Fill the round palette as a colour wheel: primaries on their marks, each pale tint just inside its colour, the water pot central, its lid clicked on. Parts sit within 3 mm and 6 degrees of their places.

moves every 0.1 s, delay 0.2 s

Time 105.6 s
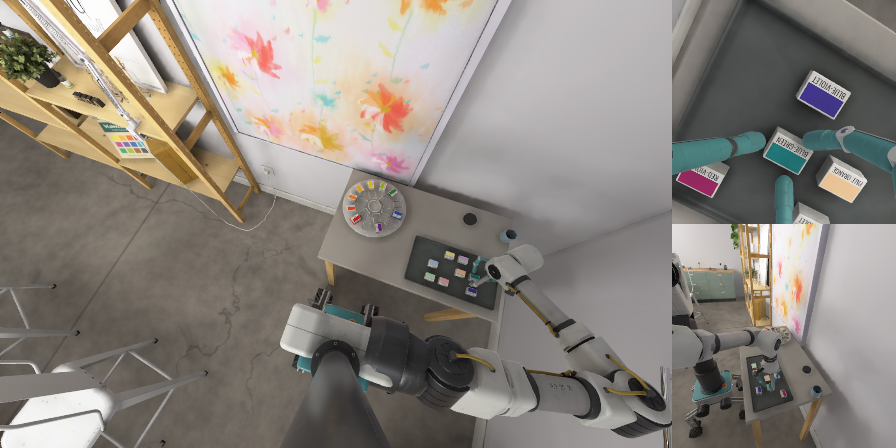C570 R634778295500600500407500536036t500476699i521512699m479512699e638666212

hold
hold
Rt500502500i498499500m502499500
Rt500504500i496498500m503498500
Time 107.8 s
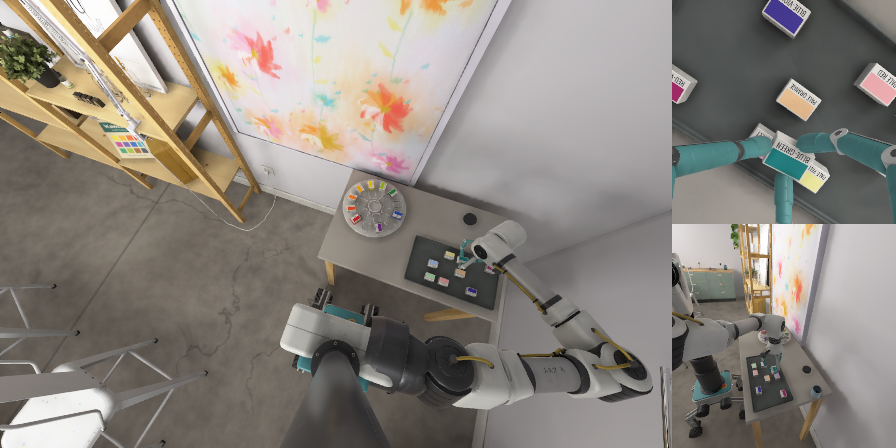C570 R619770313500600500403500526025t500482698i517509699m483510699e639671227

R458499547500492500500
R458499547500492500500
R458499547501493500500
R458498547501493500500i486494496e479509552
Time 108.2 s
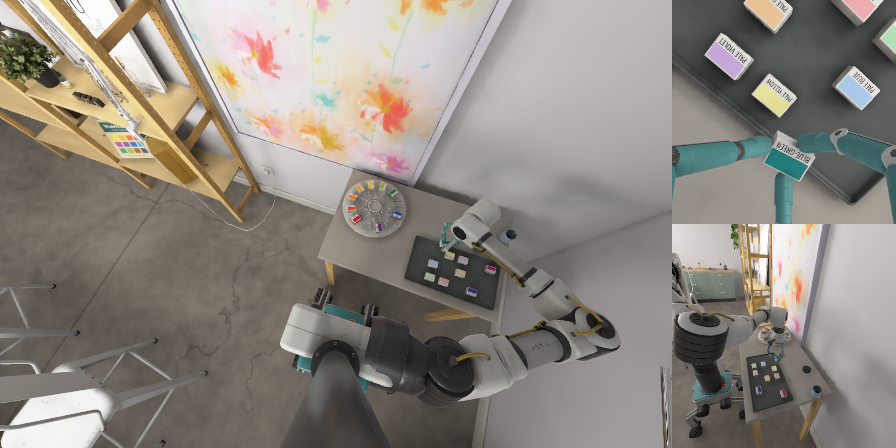C570 R604769330500600500401500516025t500482698i517509699m483510699e636677246

R458498547501493500500
R458498548501493499500
R459500547501492499500
R459499547501492500500
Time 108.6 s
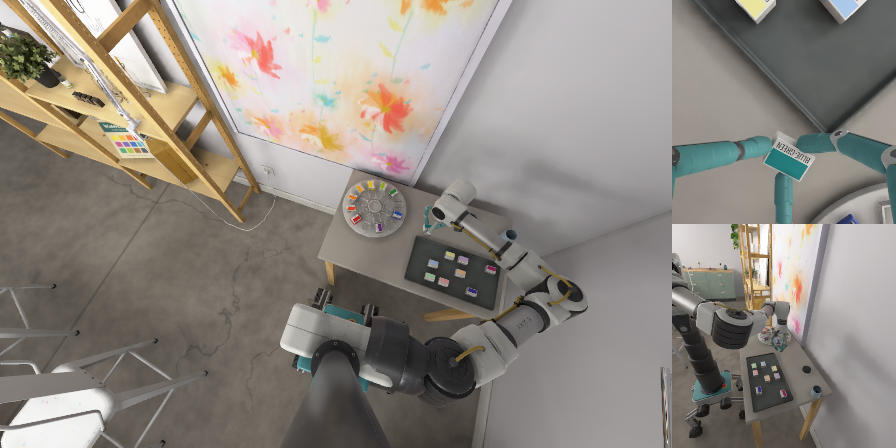C570 R590769348500600500400500507025t500483698i517509699m482510699e628681266

R459500546500493500500
R461501543500493500500
R466503538501493500500
R476504527501494500500
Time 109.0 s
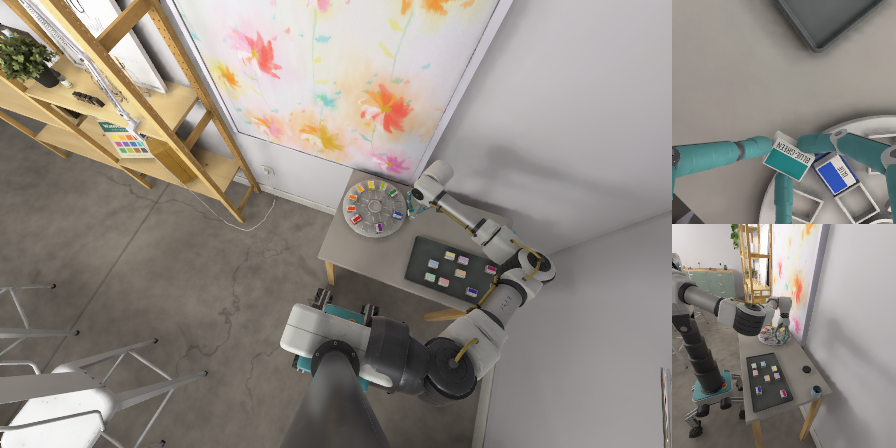C570 R575770365500600500400500498025t500483698i517509699m482510699e616684284

R485504516
R492502507
R497500502501499500500
hold
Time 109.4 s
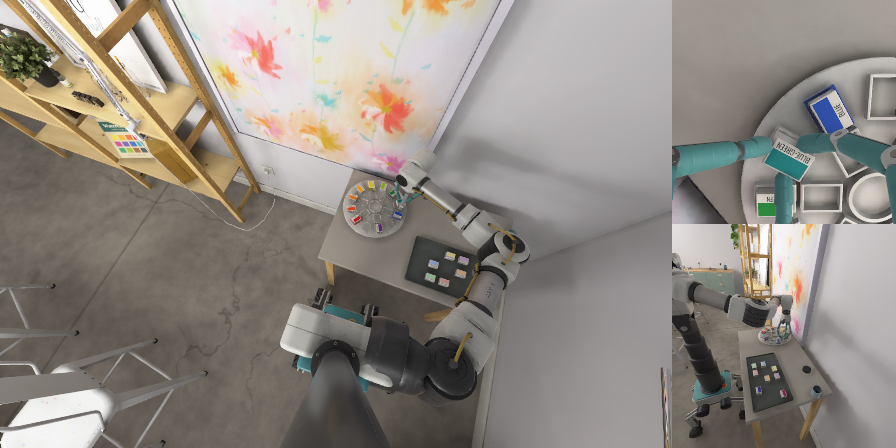C570 R566772376500600500400500490025t500483698i516509699m482510699e607685294

hold
hold
hold
hold
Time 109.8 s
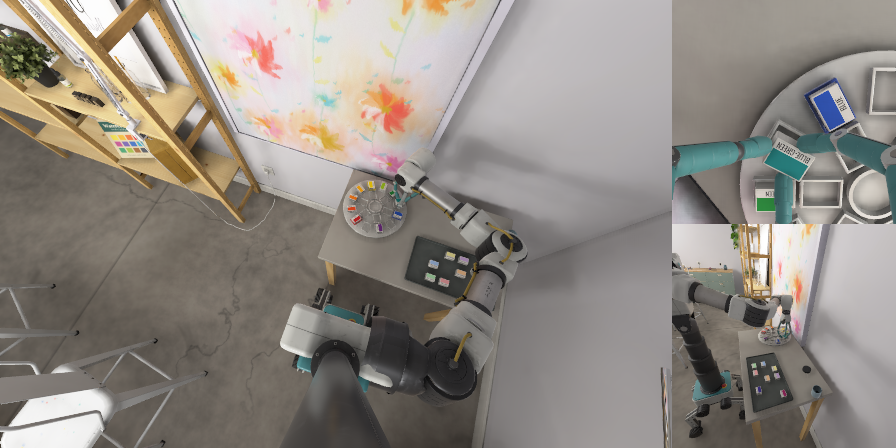C570 R566772377500600500401500489025t500483698i516509699m482510699e606686294

hold
R499499499
Re500497502
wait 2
Rt500507498i486494495m514495496
hold
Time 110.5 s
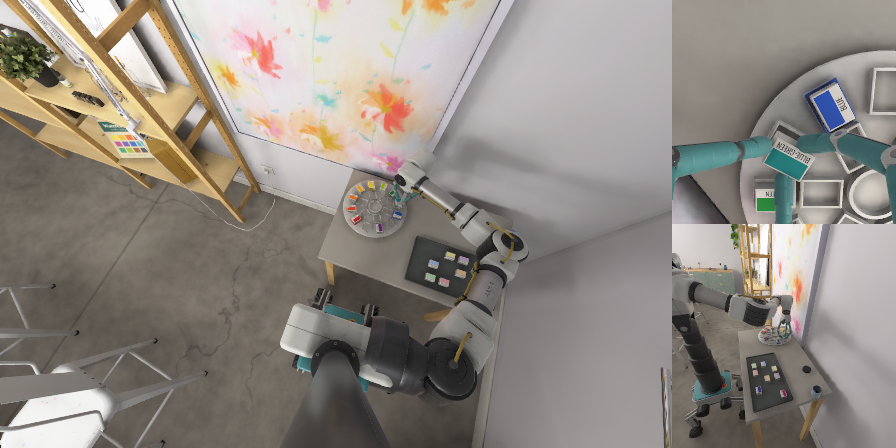C570 R566772377500600500401500489025t500483698i516509699m482510699e606685294

R499503498
R498508498500501500500
R498511498
R498510499
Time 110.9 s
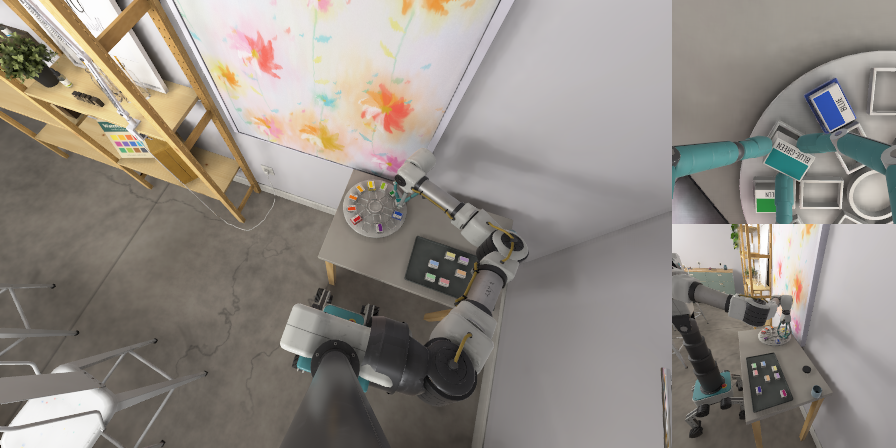C570 R566773376500600500401500489025t500483698i517509699m483510699e606685294

R498507500
R499505499
R499503499
R499501499
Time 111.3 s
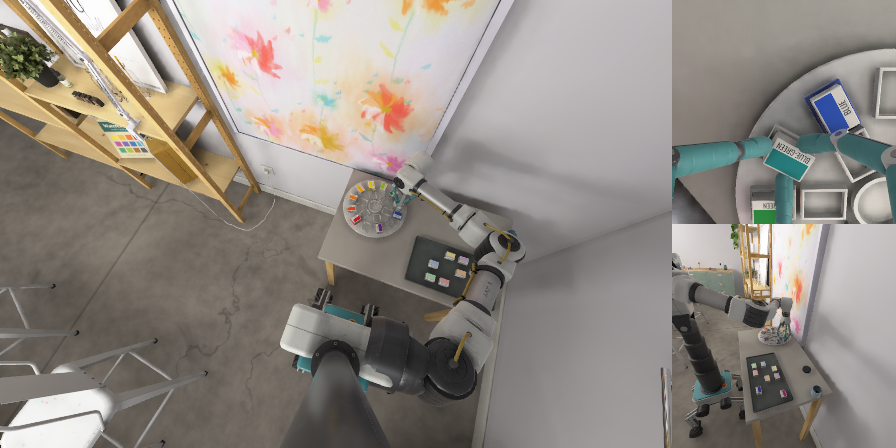C570 R565776376500600500400500490025t500483698i516509699m482510699e605687294

hold
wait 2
Rt500503499i493497498m507497498
Rt500501500i500500501m500500501
Rt500499500i501500500m499501500
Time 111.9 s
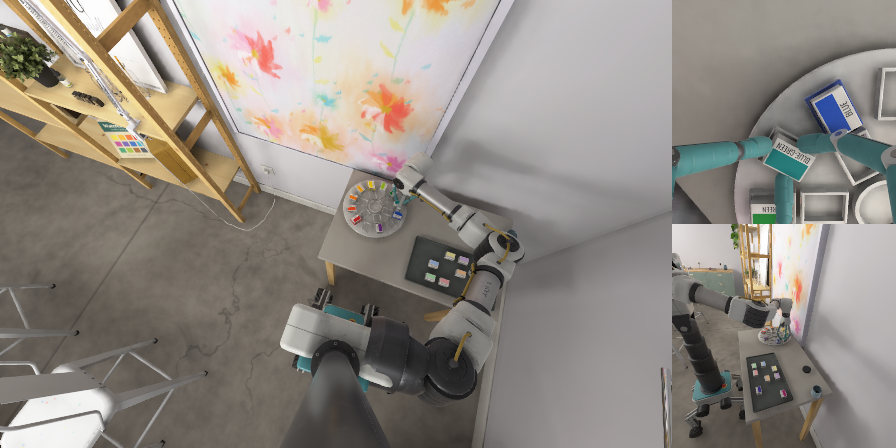C570 R566777376500600500400500490025t500483698i516509699m482510699e605687294

Rt500498500i501501500m499501500
Rt500498500i501501499m499501499
Rt500498500i501501500
Ri501501500m499501500
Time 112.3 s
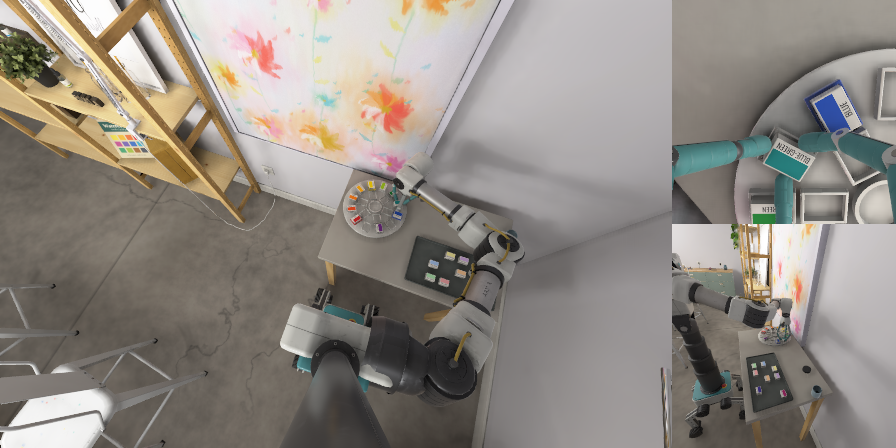C570 R566777376500600500400500490029t500481698i518510699m480511699e605687294

hold
R499494499
R499487499t500498500i501501500
R502483495500499499500t500497501i502501500
R507486487500497499500
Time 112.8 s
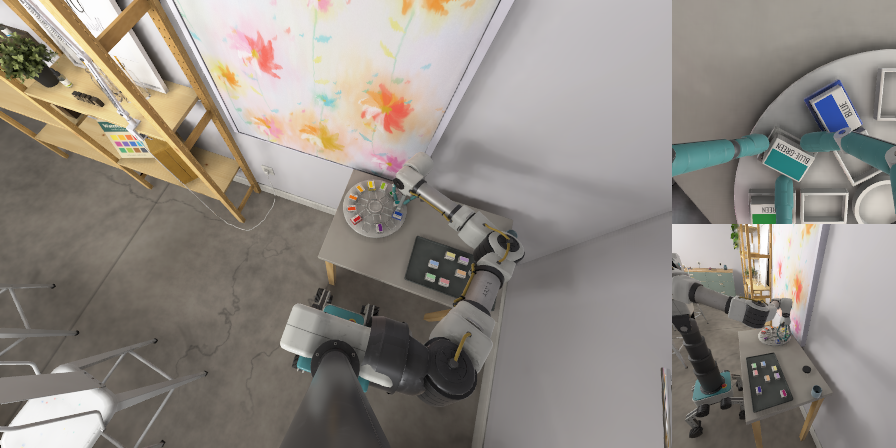C570 R565777376500600500400500490032t500479698i519511699m479512699e605687294

R516492473500495500500
R526496459500493500500
R533497449500491500500
R535498445499490500500e540491451
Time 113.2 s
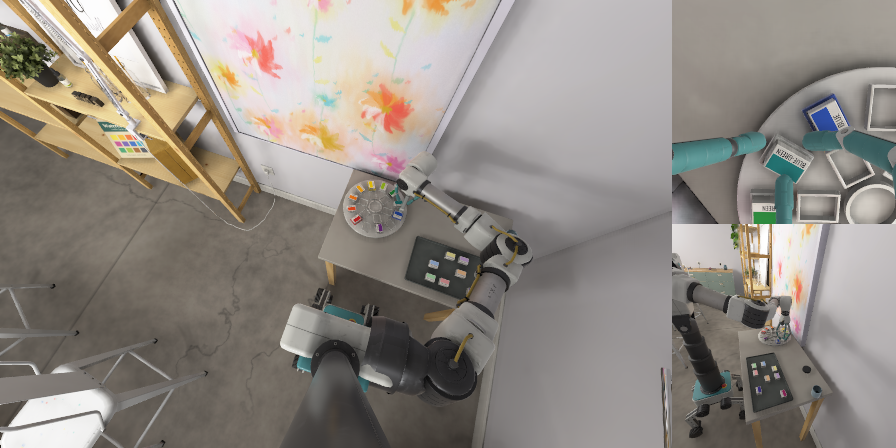C570 R568772372500600500401500487035t500476699i521512699m479512699e610685290

R536499444499490500500
R535499444499491500500
R535499444499491500500
R535498444499491500500
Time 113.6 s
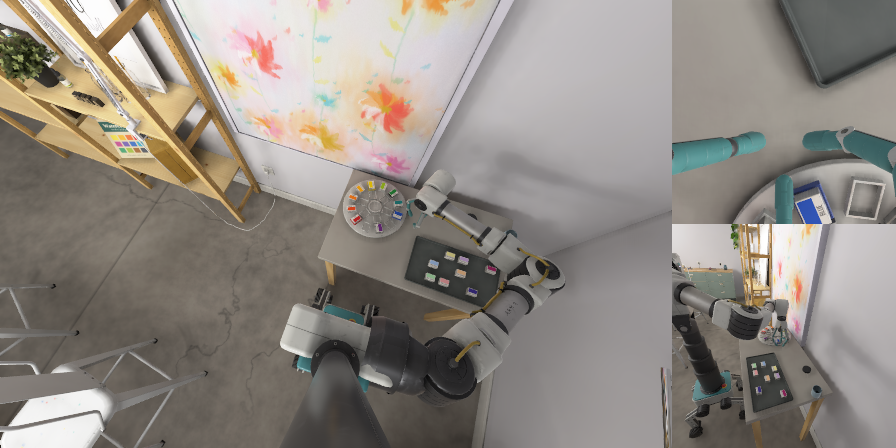C570 R581772353500600501403500476036t500476699i521512699m479512699e624682273

R535499444499491500500
R535499444500491500500
R535499444500491500500
R535498444500491500500
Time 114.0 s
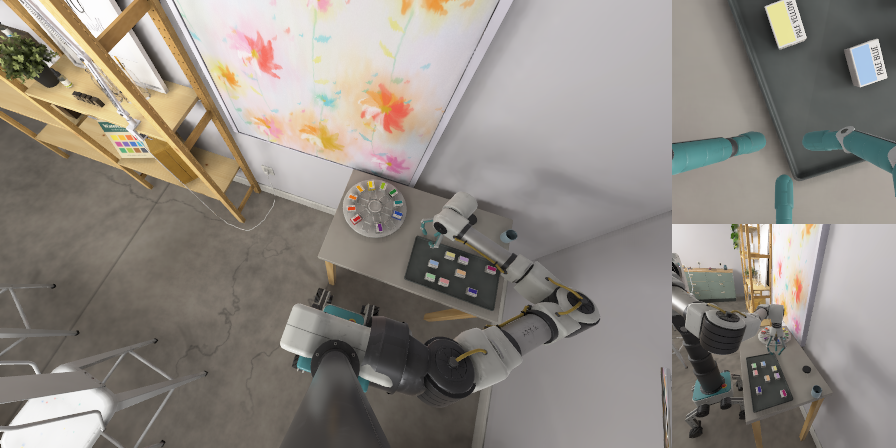C570 R594772333500600500406500465036t500476699i521512699m479512699e634679253

R535499444499491500500
R535499445499490500500
R535500445499490500500
R535500445500491500500
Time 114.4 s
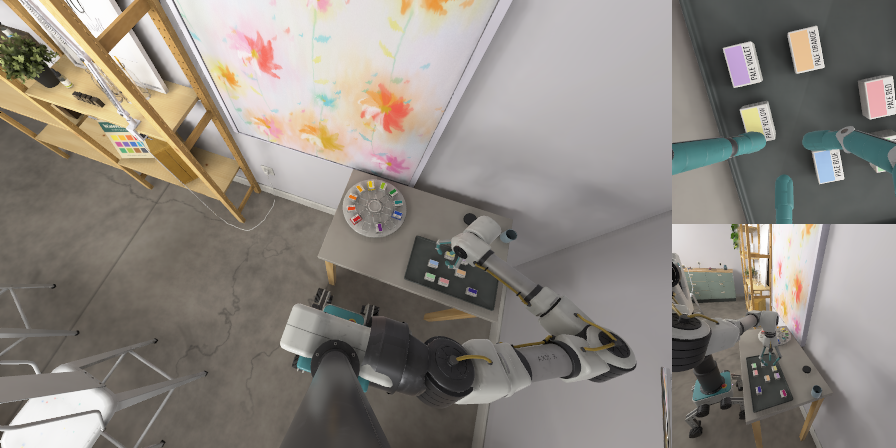C570 R607772313500600501411500454036t500476699i521512699m479512699e639672231

R534501447500491500500
R531502451500491500500
R524504461500492500500
R516505473500494499500
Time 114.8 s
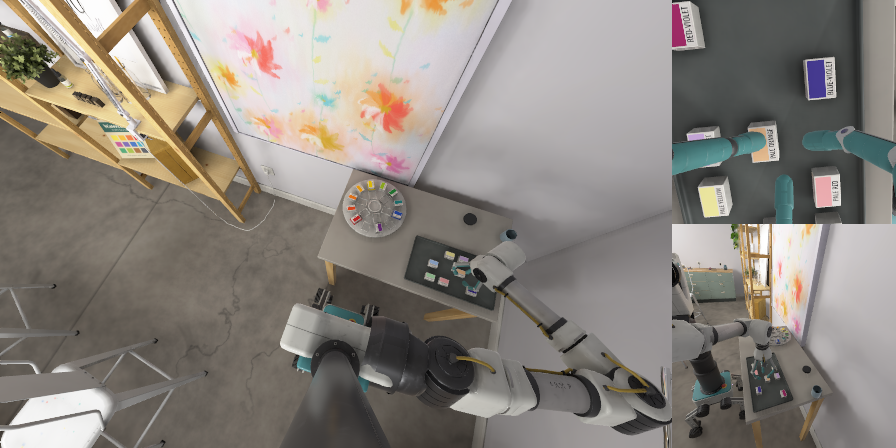C570 R620773293500600500417500444036t500476699i521512699m479512699e638664210

R508505485
hold
hold
hold
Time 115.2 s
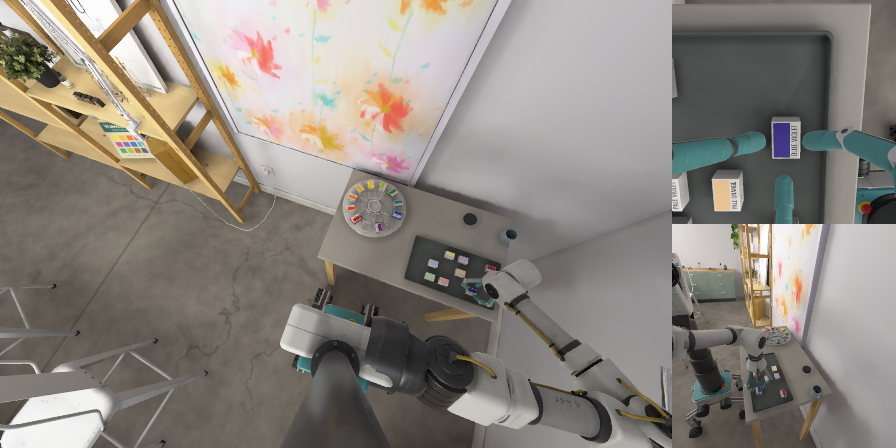C570 R627775282500600501422500437036t500476699i521512699m479512699e636659201

hold
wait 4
R498504501
R498509501
R498512501
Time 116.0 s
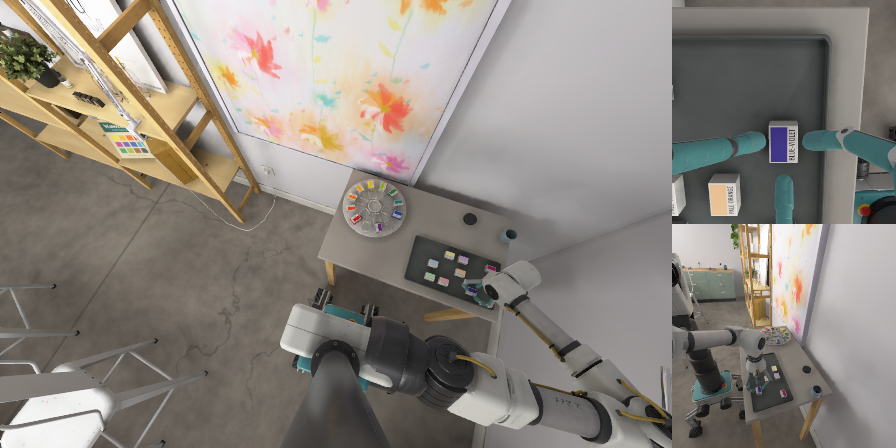C570 R627775282500600500422501437036t500476699i521512699m479512699e636659201

R499510500
R499506499
hold
hold
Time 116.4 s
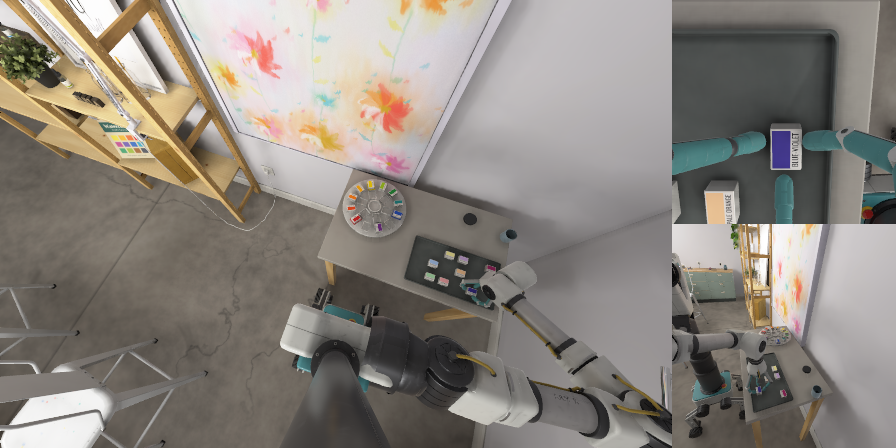C570 R627779282500600500422500437036t500476699i521512699m479512699e637661203

Rt500503500i498499500m502499500
Rt500505500i496498500m504498500
Rt500505500i496498500
Rt500505500i496498500m503498500
Rt500501500i500499500m499500500
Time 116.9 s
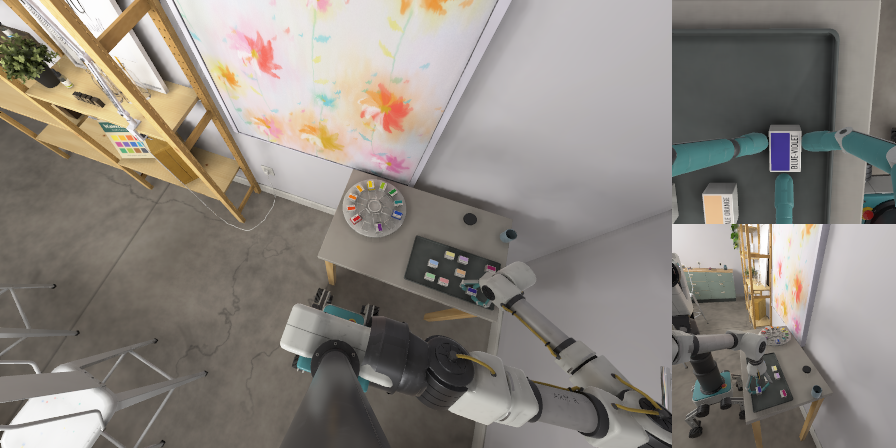C570 R627780282500600500422500437031t500479699i519511699m481511699e637661203

Rt500504498i494496498m505497498
Rt500509497i489492496m511494497
Rt500511497i486490495m513492496
R499498499t500511497
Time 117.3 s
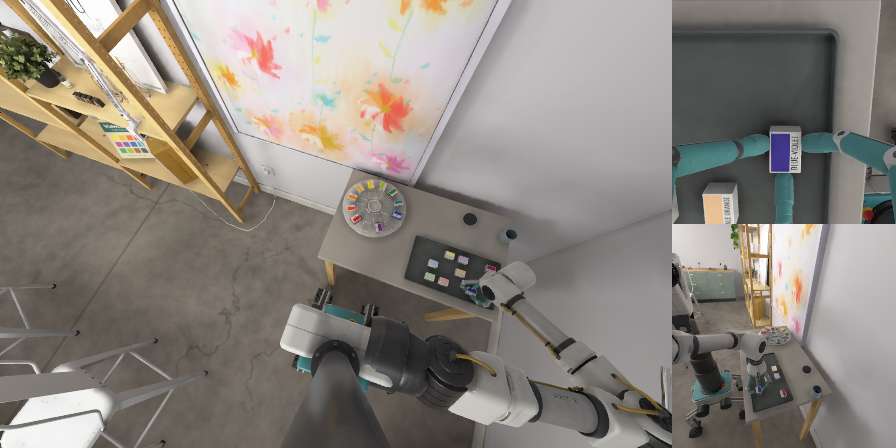C570 R627780282500600500422501437027t500481699i518511699m483510699e637661203

R499491499t500509497i488492496m509495497
R498482500t500507498i491493497m507496498
R492476506500502500500
R484476514499504500500
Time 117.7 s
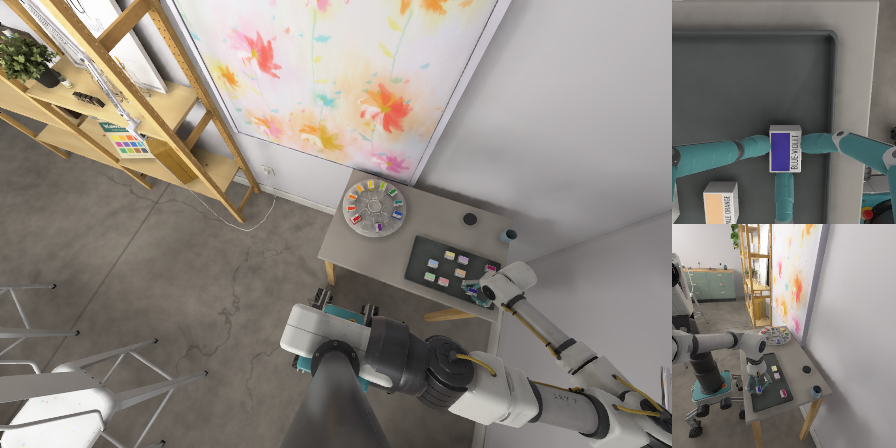C570 R627778282500600500422501437025t500482699i517511699m484509699e636661202

R472481525499506500500
R463486535500508500500
R457492540500509500500e506518542
R455495542500509500500e505518546
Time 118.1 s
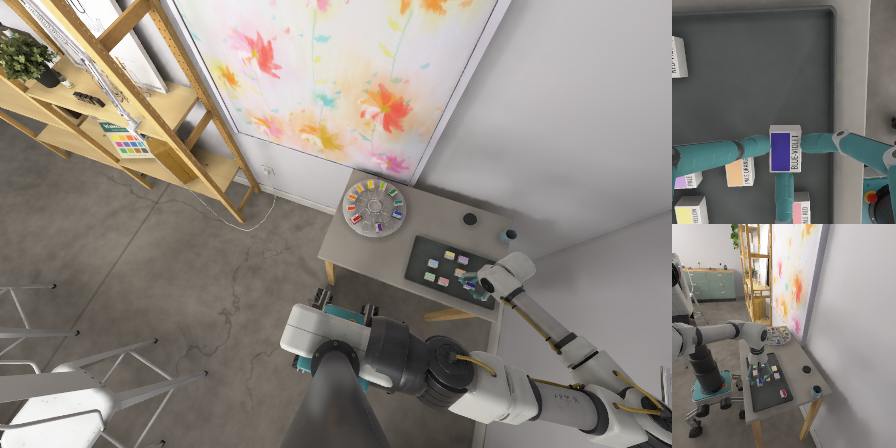C570 R621771289500600500419500441026t500482699i518511699m484509699e637661205

R455496542500509500500e503517549
R454498541500509500500
R454498541500509500500
R455498541501509500500
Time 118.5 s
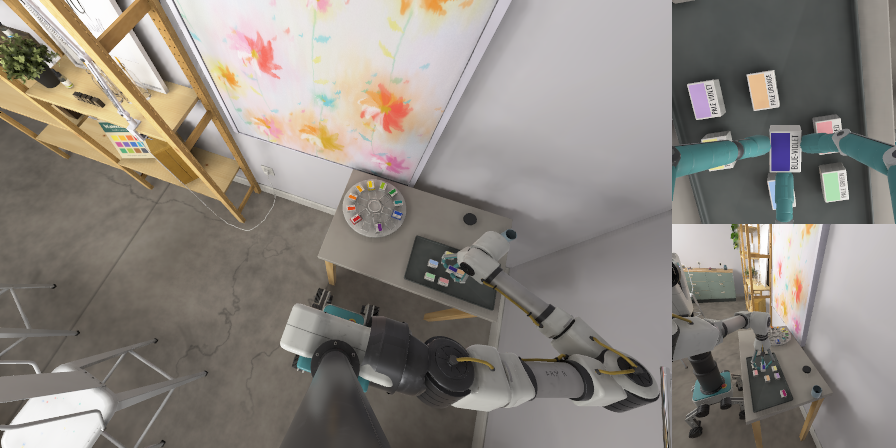C570 R605769304500600500413500451026t500482699i518511699m484509699e639668221

R455499541501509500500
R455499541501509500500
R455499541500509500500
R455499541500509500500
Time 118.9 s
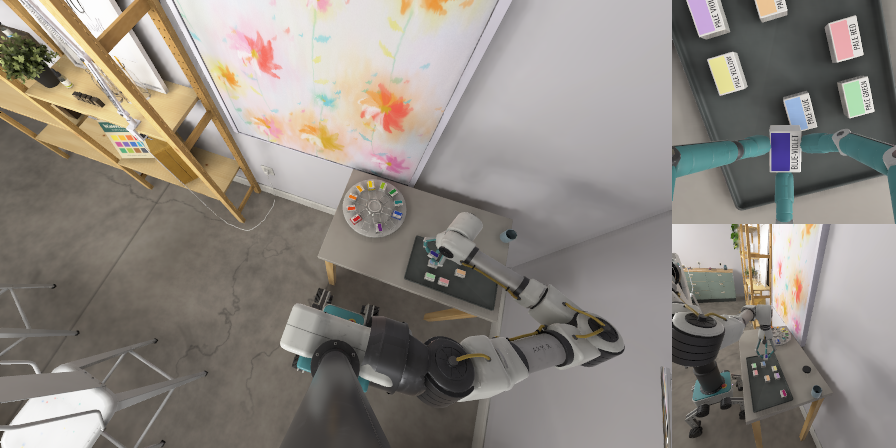C570 R589769319500600500408500462026t500482699i518511699m484509699e637675241

R455499541500509500500e478512552
R455499541501510500500e476510550
R455499541501510500500
R456500540501509500500
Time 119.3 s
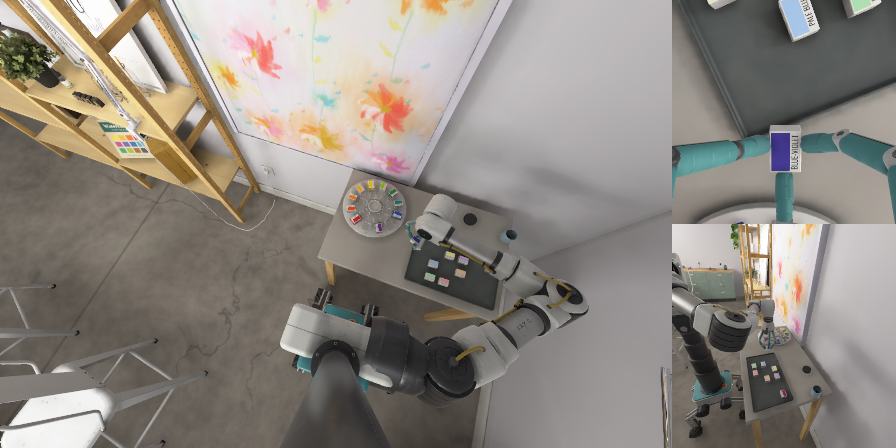C570 R573769334500600500404500473026t500482699i518511699m484509699e630682261

R459502537501509500500
R464503533501508500500
R473504524501507500500
R483504515500505500500
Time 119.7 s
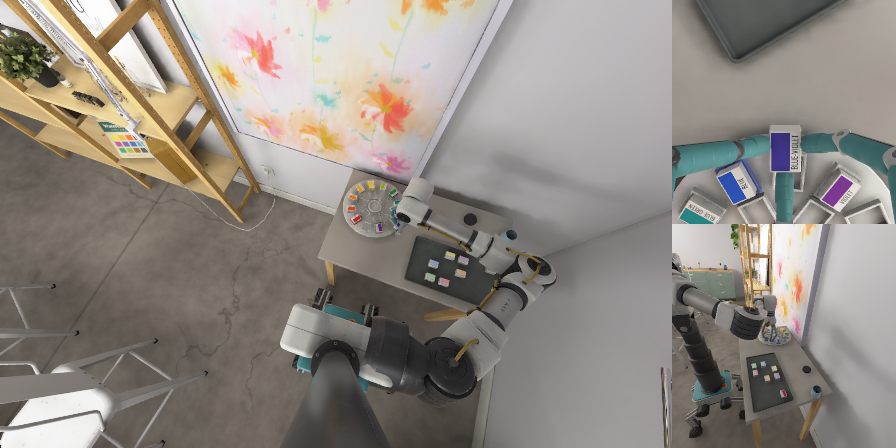C570 R558770348500600500401500484026t500482699i518511699m484509699e620686279

R491502506
hold
Ri491492496
hold
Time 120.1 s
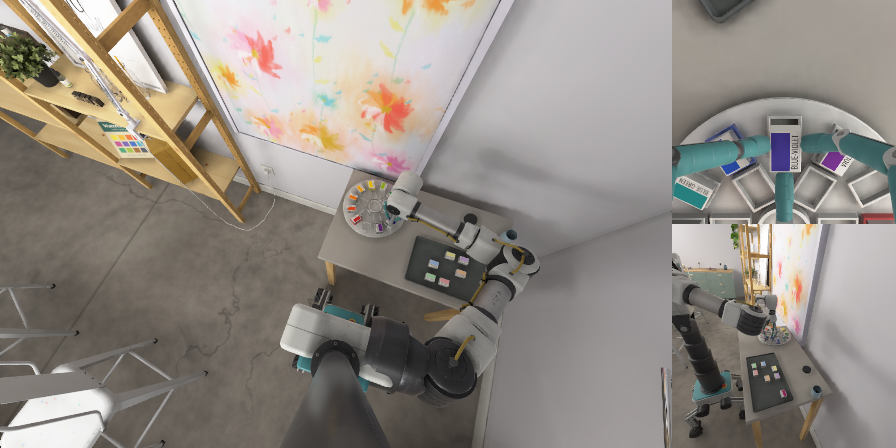C570 R553771354500600500401500490026t500482699i518511699m484509699e613688286

hold
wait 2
R500499499
hold
hold
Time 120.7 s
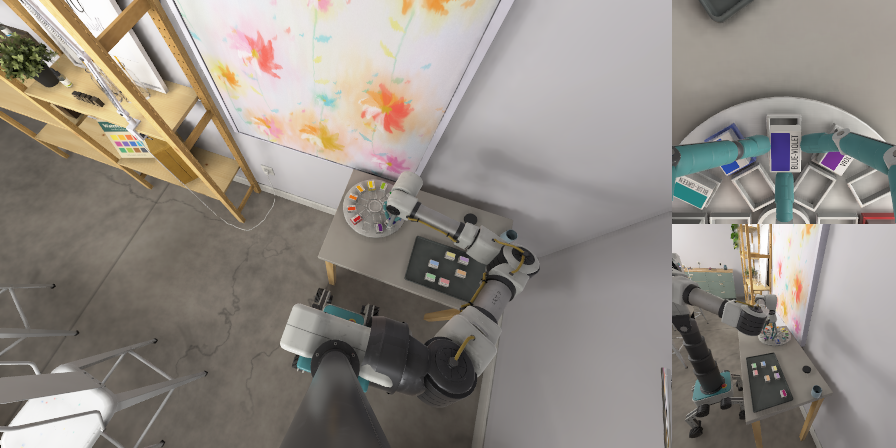C570 R553771354500600500401500490026t500481699i518511699m484509699e613688286

hold
R499504499
R499509499
R499512499
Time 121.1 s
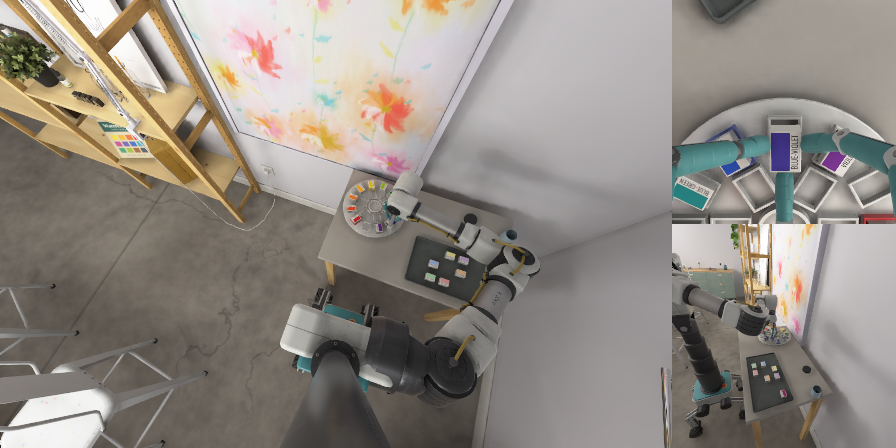C570 R553771354500600500401500490026t500481699i518511699m484509699e614688285

R499510500
R498508500
R499506499
R499503499
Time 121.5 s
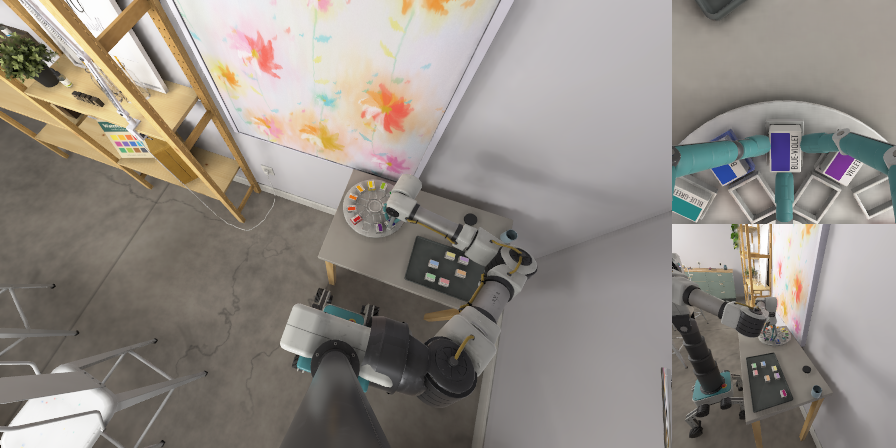C570 R553776354500600500401500490026t500481699i518511699m484509699e613690285

hold
hold
Rt500505499i492494498m505497499
Rt500502499i497498499m502499499
Rt500499500i501500500m499500500
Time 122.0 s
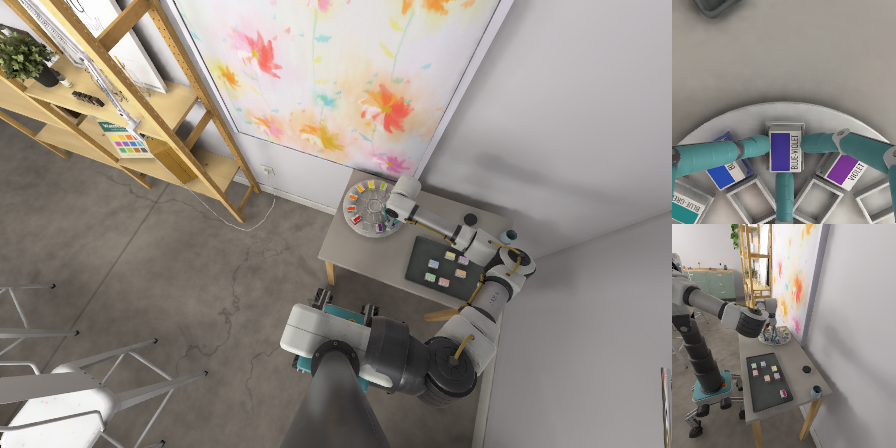C570 R553777354500600500401500490026t500481699i518511699m484509699e612691285

Rt500499500i501501500m499501500
Rt500498500i501501500m498501500
Rt500498500i502501500m498501500
Rt500498500m498501500
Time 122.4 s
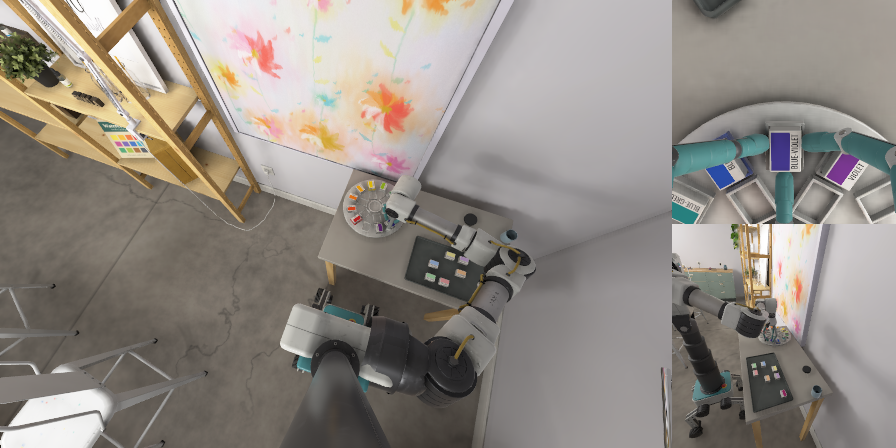C570 R553777354500600500401500490029t500479699i519512699m483510699e613691285

Rt500498500i501500500m498501500
R499498499m498501500
R499491499t500499500
R500484499
R508484495500498500500
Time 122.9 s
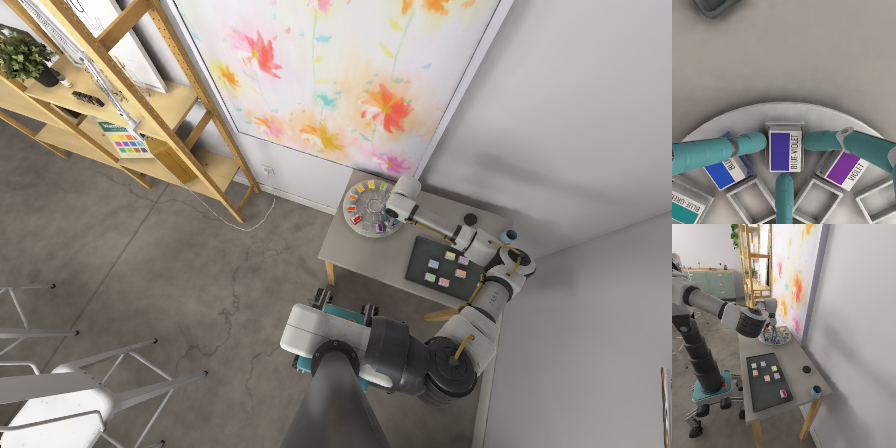C570 R553777354500600500401500490035t500476699i521513699m480512699e613691285

R518489490500496500500
R533494482500494500500e525488474
R546496476500492500500
R554497472500491500500
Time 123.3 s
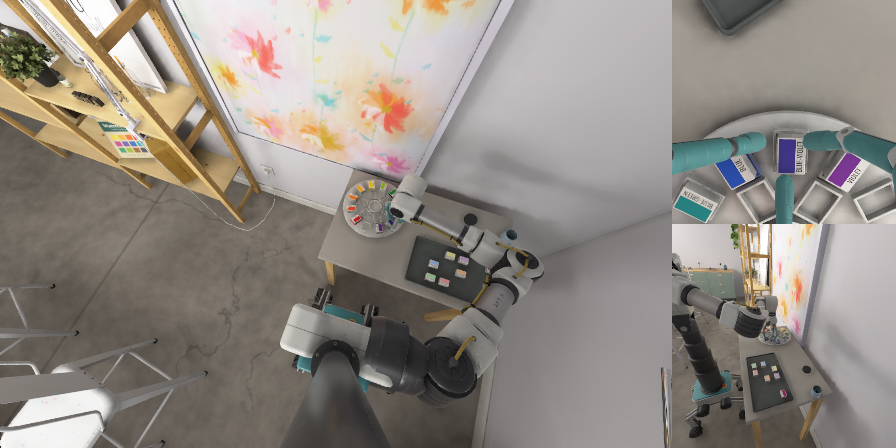C570 R558772351500600500401500487035t500476699i521513699m479512699e616688283

R556498470500490500500
R556499470500491500500
R556499470500491500500
R555499470500491500500
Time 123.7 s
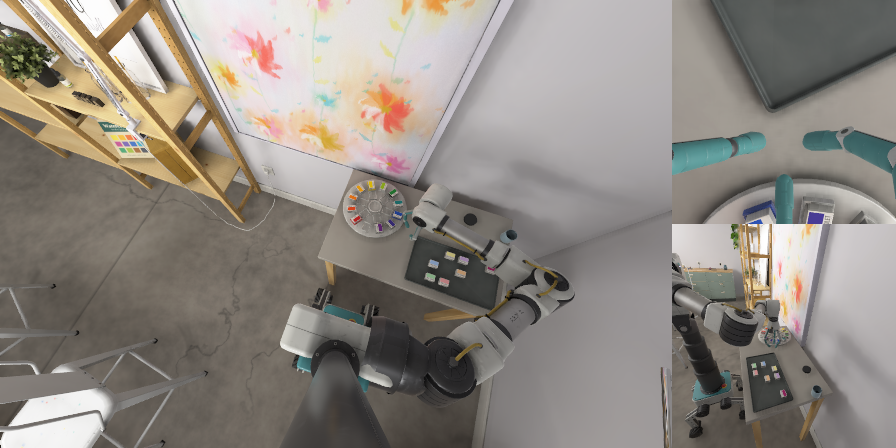C570 R577772342500600500403500476035t500476699i521512699m479512699e626684269

R555499470499491499500
R555498471499491499500e516482457
R556498471500491499500e513482458
R556498471500491500500e511483458
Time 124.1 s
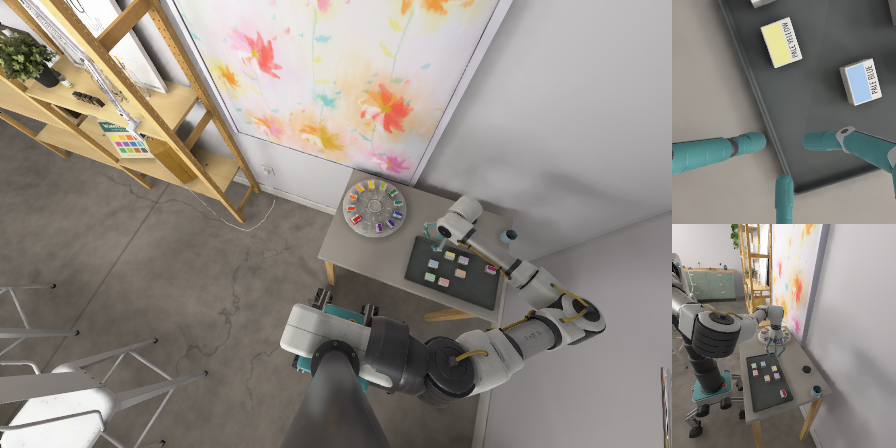C570 R597772331500600500406500465035t500476699i521512699m479512699e634679252

R556499470500490500500e508486460
R556499470500490500500e506486462
R556499470500491500500
R556500471500491499500
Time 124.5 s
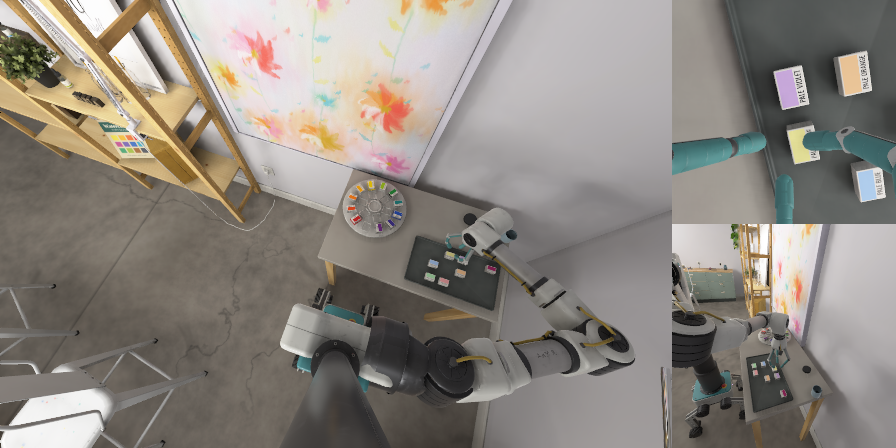C570 R618772320500600500411500454035t500476699i521512699m479512699e638673237

R555501471500491499500
R551502473500491499500
R544503476500491500500
R532504483500493500500
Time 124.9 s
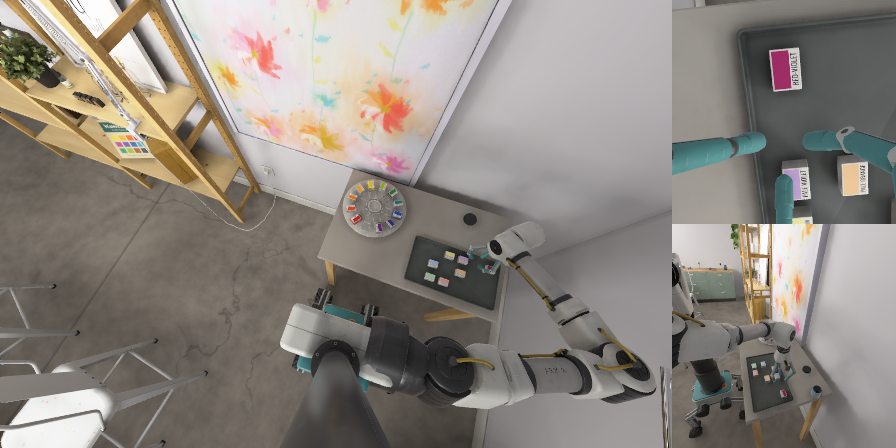C570 R639773310500600500417500444035t500476699i521512699m479512699e639668224

R520505489500495499500
R509503495500498499500
hold
hold
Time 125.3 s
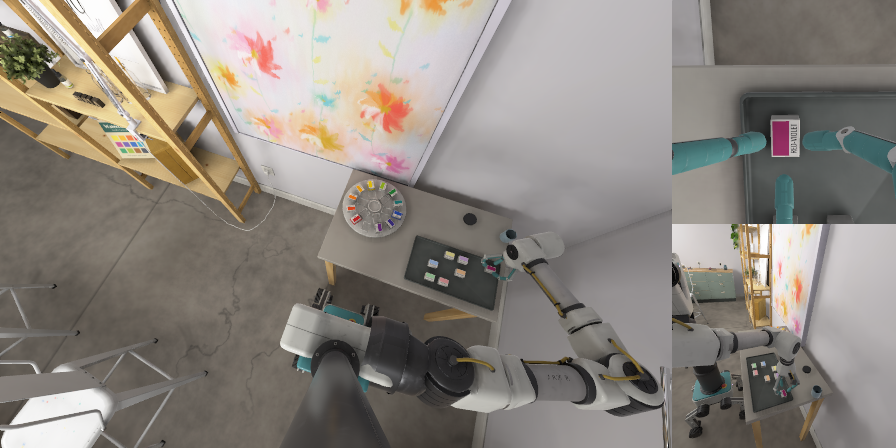C570 R650775304500600500422500437035t500476699i521512699m479512699e639667219

hold
R498504499
R498509498
R498512498
R499510499
